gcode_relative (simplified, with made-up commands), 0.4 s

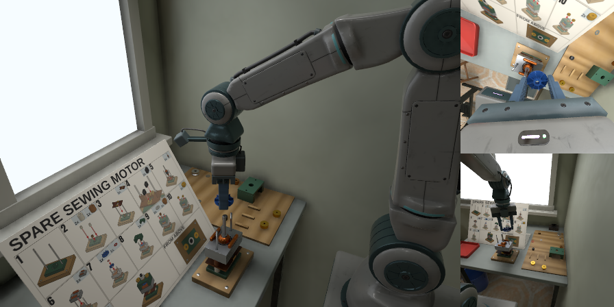R 428 2 198, 0 -1 -100, 44 -90 1, 43. Base. Camera 173 511 626, 37 -79 -48, -90 -43 1

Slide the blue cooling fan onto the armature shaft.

G91 G1 X-10.5 Y19.5 Z2.6 A0.2 B-0.1 C1.4 S32.6
